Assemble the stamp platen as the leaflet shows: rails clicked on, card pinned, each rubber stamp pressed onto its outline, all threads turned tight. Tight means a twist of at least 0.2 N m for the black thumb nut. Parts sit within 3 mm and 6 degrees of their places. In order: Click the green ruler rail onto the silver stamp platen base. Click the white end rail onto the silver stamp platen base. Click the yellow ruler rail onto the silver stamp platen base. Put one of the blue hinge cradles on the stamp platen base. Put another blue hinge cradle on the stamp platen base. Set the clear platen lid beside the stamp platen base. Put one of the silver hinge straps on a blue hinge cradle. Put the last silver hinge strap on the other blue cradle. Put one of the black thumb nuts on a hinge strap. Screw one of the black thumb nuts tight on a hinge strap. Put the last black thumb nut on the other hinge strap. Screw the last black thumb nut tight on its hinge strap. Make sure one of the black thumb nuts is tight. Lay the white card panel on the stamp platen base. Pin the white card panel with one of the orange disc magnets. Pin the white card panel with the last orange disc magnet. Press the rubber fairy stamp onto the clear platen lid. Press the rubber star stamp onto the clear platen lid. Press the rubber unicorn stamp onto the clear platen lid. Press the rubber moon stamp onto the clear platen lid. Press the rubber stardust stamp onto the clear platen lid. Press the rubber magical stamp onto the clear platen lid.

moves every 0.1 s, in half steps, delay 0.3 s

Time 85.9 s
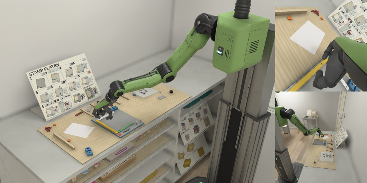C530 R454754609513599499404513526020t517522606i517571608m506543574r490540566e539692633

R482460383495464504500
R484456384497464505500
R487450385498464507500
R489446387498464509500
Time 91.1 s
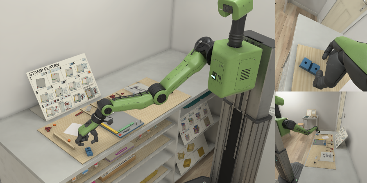C530 R439761565500600502407500463020t517522606i517571608m506543574r490540566e528708606

R504522493
R501518498
R500514500
R500512500
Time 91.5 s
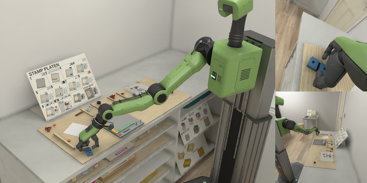C530 R440767562500600500408501462020t517522606i517571608m506543574r490540566e527707604

R500512500
R500510500
hold
Ri499500500
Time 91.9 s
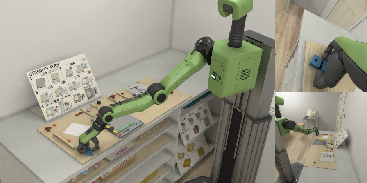C530 R441770562501600500408501462020t517522606i517571608m506543574r490540566e527706604

hold
Ri499501500
Rt500504500i500496501
Rt500505500
Ri500495500
Rt500503500i501495500
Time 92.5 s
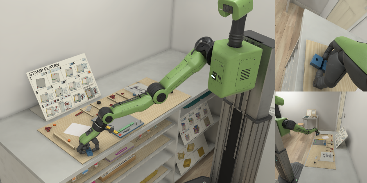C530 R440770562500600500408500462019t517523607i517571608m506543574r490540566e526706604

Ri501495500
Rt500499499i501498499
Rt500501499i501497498m500500498r500500498
Rt500503498i500496497m500500497r500500497
Rm500500497r500500497
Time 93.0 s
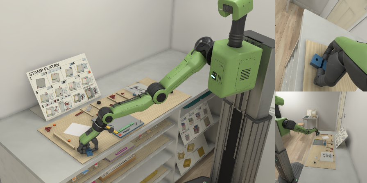C530 R440770562500600500408500462013t517527607i518566608m506543574r490540566e526706604

Rt501505499i501494499m500500497r500500497
Ri501494499m500500497r500500497
Rm500500497
Rt500505498m500500497r500501497
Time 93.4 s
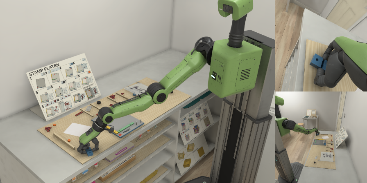C530 R441770562500600500408501462013t517527606i517566607m507543571r490540563e526706604

hold
R500492500m500500497r500501497e502492499
R500474500e502476499
R500458500e502464501
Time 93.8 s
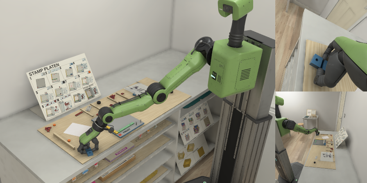C530 R440770562500600500408500462012t517527607i518566608m507543567r490541559e526706604

R502454499m500501498r500501499e502460501
R500460500e500458500
R499472498e498464499
hold
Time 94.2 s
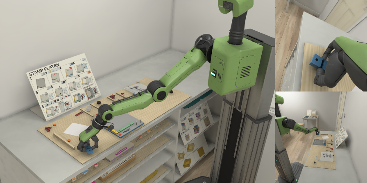C530 R441764562500600500408501462012t517527607i518566608m507543565r490542557e527699604

R500500500
hold
hold
hold
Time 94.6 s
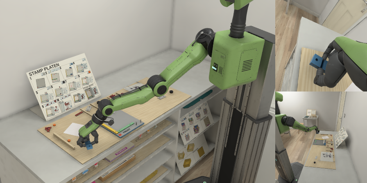C530 R441759562500600500408501462013t517527607i518566608m507544563r490542556e527695604

R500480506500502500500
R501466520499508498500
R510478549498518492500
R518498578499528488500
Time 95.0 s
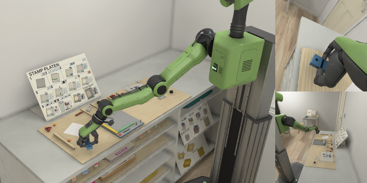C530 R440758563500600500407500462013t517527607i518566608m507544563r490542556e527696604

R525506597498536486500
R531506604498540486500
R539504603501540487500
R543500604503538489500
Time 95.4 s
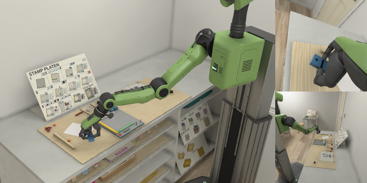C530 R444756578508600498402507481013t517527607i518566608m507544563r490542556e532704613

R549500601504538491500
R552502598504540491500
R556504597504540493500
R559502594507538494500
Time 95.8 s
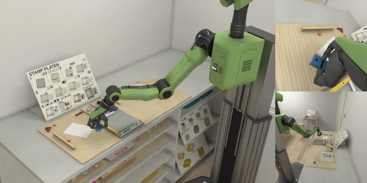C530 R454756600514599496402515510013t517527607i518566608m507544563r490542556e539713628

R563502592507538494500
R565500592507538496500
R568498589510538497500
R570496587510538499500
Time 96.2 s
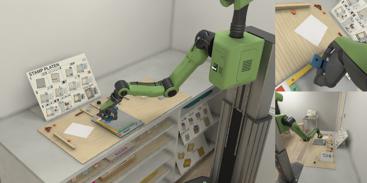C530 R467756620517598494410518539013t517527607i518566608m507544563r490542556e548717643

R573496584511538501500
R576494581511536503500
R580496578512534505500
R585500574510534507500
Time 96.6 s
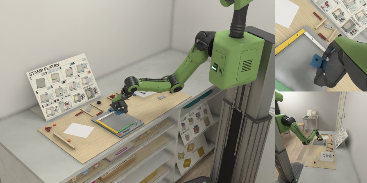C530 R482756638515599497424514564013t517527607i518566608m507544563r490542556e558718660

R590506569509532510500
R592510564508530512500
R591510558506526513500
R586510549503524512500
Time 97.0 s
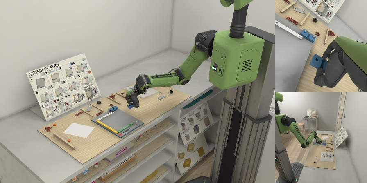C530 R500756654508600501442504582013t517527607i518566608m507544563r490542556e571713677

R572508536500520508500
R554504524500514506500
R528500513
R509500504
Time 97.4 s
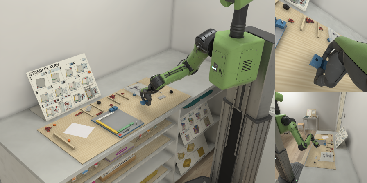C530 R518757665499600503458497591013t517527607i518566608m507544563r490542556e584704691

hold
hold
hold
B500500509
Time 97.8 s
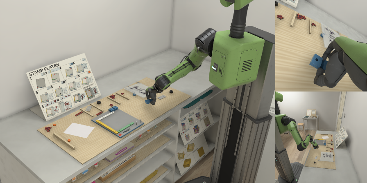C530 R522758667498600503460496592013t517527607i518566608m507544563r490542556e586701693

B500500524
R498498499 B500500541
B500500554
B500500563
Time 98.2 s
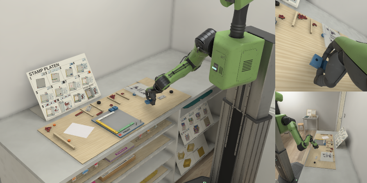C530 R520758664498600503458496590013t517527607i518566608m507544563r490542556e583702692

R499500498 B500500568
B500500567
B500500562
B500500552
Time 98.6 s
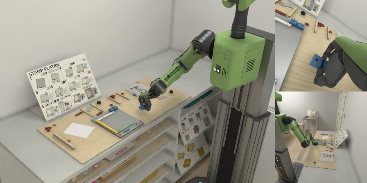C530 R510758644497600503442496581013t517527607i518566608m507544563r490542556e567702683

B500500540
B500500524
hold
R501500504
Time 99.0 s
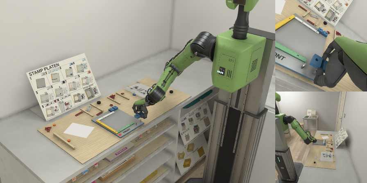C530 R505758625497600503430496571013t517527607i518566608m507544563r490542556e555702673

hold
hold
hold
R499504498498500501500
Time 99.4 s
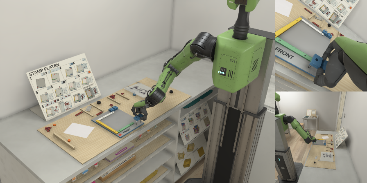C530 R504758623497600502428496570013t517527607i518566608m507544563r490542556e554701672

R499508498496502501500
R500510500
R500508500
R500506500
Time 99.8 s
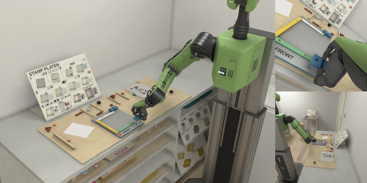C530 R504759623497600501429497570013t517527607i518566608m507544563r490542556e554702672

R502502499500500500500
R502500499
hold
hold
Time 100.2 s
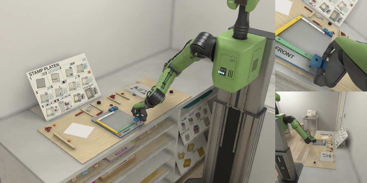C530 R504760623497600500429498571013t517527607i518566608m507544563r490542556e555702672

R499502498
R501504498499500498500
R501504498
R500504500
R500504500
R500504500
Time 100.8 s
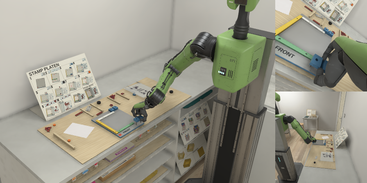C530 R505760623498600500429498571013t517527607i518566608m507544563r490542556e555703672

R499504498t501504498i501494497r500501500
R499504498499500498500
hold
hold
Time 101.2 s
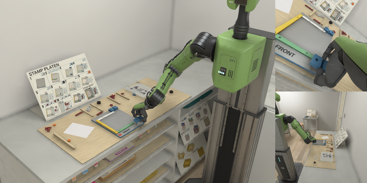C530 R504761623498600500429498571013t517527607i518566608m507544563r490542556e555703671

R500498500500500500500
hold
R500500500
hold
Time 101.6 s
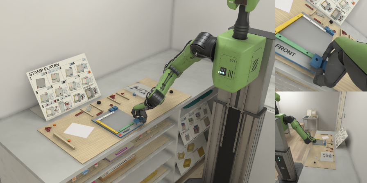C530 R504762623499600500429499571013t518527607i518566608m507544563r490543556e555703671

R500502500
R500506500499498498500
R500510500
R500510500
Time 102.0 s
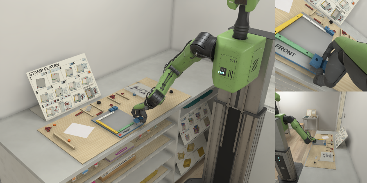C530 R504762623498600500429499571013t518527607i518566608m507544563r490543556e555703671

R500512500501500498500
R498514501501498498500
R500500500500500500500
hold
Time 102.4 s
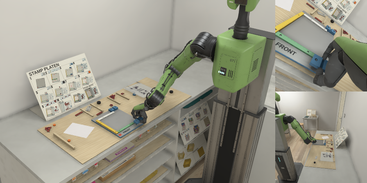C530 R505763623500600500429500570012t518528606i518566607m507544563r490543556e556704670

R501496498500500500500
hold
hold
hold
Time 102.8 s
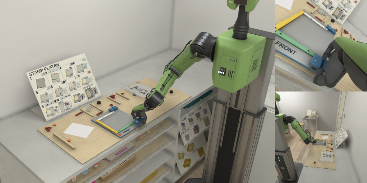C530 R504764623500600500429500570012t518528606i518566607m507544563r490543556e556704670

hold
R499502498500498500500
R499506498499498498500
R501508498
R501510498499500498500
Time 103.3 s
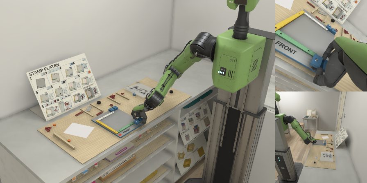C530 R504764623500600500428500570012t518528606i518566607m507544563r490543556e556704670

R499510498
R499510498499500498500
R499508498
hold
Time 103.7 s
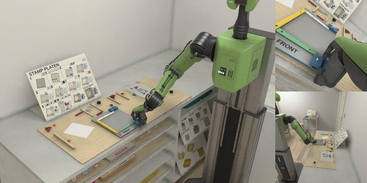C530 R504766623502600500428501569012t518528606i517566608m507544563r490543556e557705670

hold
hold
hold
hold
